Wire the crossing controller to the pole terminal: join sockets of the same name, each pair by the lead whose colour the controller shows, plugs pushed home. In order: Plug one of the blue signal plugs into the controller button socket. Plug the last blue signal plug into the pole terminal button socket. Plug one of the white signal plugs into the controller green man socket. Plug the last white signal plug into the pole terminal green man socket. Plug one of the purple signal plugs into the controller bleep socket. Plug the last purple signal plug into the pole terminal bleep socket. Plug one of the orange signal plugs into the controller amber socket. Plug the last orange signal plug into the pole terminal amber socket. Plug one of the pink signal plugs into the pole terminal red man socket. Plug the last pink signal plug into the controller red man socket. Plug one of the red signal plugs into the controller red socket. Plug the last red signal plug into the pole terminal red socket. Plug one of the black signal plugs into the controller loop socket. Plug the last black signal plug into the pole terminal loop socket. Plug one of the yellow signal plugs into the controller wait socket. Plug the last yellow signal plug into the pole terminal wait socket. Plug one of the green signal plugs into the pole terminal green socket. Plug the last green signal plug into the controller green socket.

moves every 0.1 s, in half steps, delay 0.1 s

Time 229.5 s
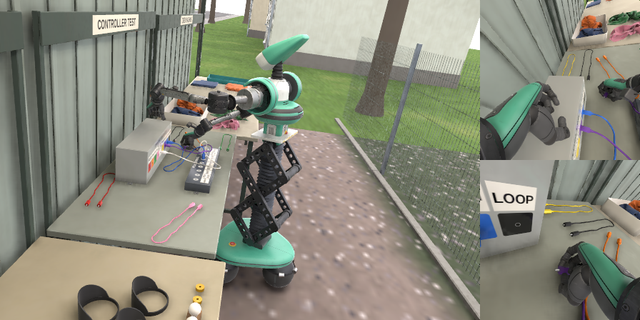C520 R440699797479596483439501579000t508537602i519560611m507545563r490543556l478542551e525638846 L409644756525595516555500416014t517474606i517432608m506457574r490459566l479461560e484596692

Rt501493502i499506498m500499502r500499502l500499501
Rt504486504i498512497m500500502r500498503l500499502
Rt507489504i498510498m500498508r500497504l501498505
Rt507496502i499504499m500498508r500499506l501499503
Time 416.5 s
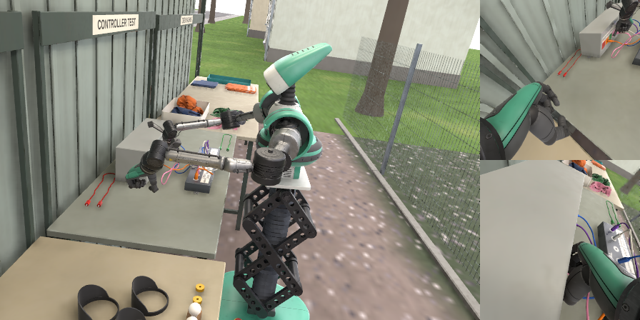C520 R419683715474596493516511598012t517527606i518566607m506543573r490540565l479539559e501627735 L435644546516596525585500447012t517472606i517434608m507456574r491460566l479461560e530598519

Ri499500501m500501502
Rm500501502
R500496500
R502486500
R504468500500498500500
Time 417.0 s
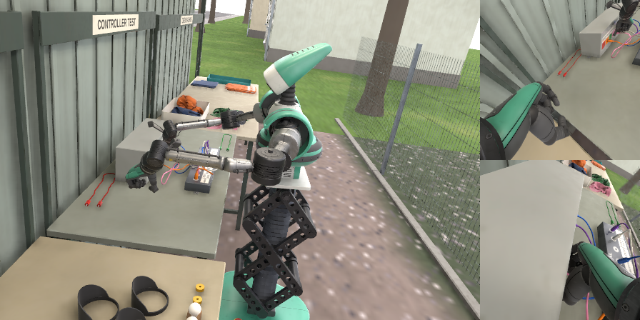C520 R419682715475596493516511598013t517527606i517566608m506544575r490540566l479539560e501626735 L435644546516596525585500447012t517472606i517434608m507456574r491460566l479461560e530598519

R508444500500494502500i500500499m500500499
R508422500500484502500e507470534
R506404500500470502500e510460542
R504398502502460502500e516456545
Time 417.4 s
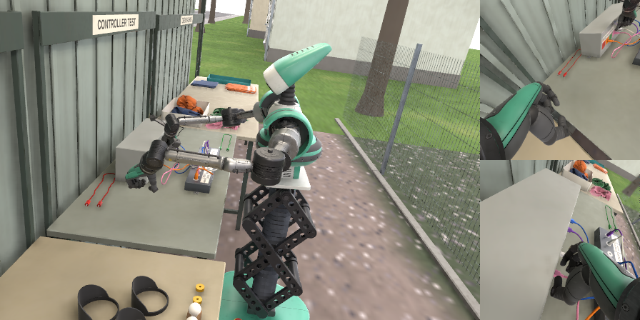C520 R421670715474596491508511599013t517527606i517566608m506544574r490540566l479539560e503621741 L435644546516596525585500447012t517472606i517434608m507456574r491460566l479461560e530598519

R504400502502454504500
R502410502500456504500
R504426502500460502500
R502446502500470502500
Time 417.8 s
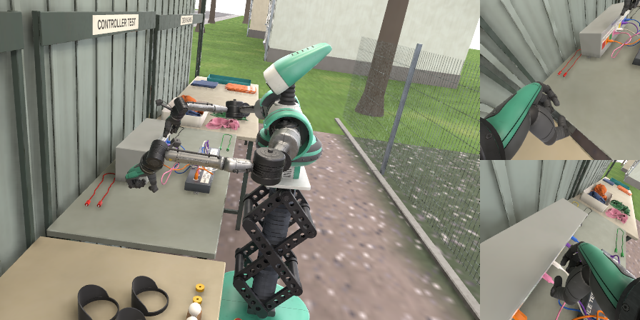C520 R421652715475596485480510597013t517527606i517566607m506544574r490540566l479539560e506615748 L435644546516596525585500447012t517472606i517434608m507456574r491460566l479461560e530598519

R502464500500480502500
R500480500500490500500
R500492500500496500500
hold
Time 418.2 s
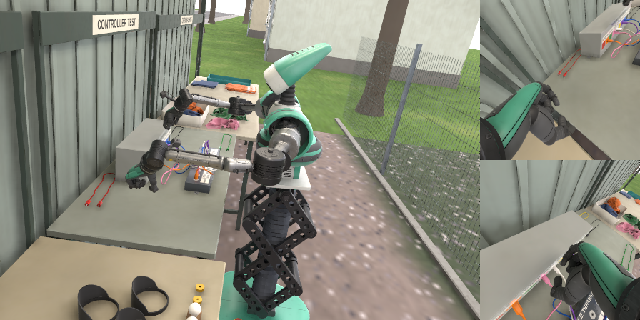C520 R422643715477596481464509593013t517527606i517566607m506544574r490540566l479539560e509612752 L435644546516596525585500447012t517472606i517434608m507456574r491460566l479461560e530598519

hold
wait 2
B500501505
B501503515
B502504527
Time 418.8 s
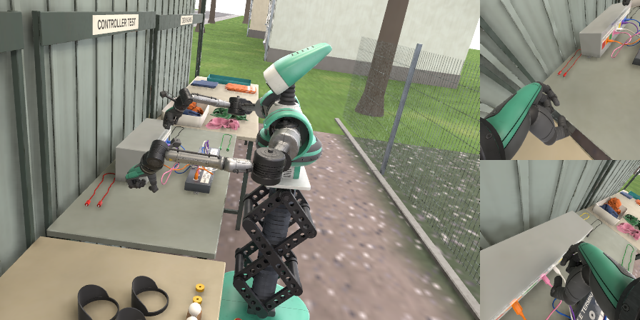C520 R422643715477595481464510593013t517527606i517566607m506544574r490540566l479539560e509612752 L435644546516596525585500447012t517472606i517434608m507456574r491460566l479461560e531598518

B502506537
B502508546
B502510555
B503511564
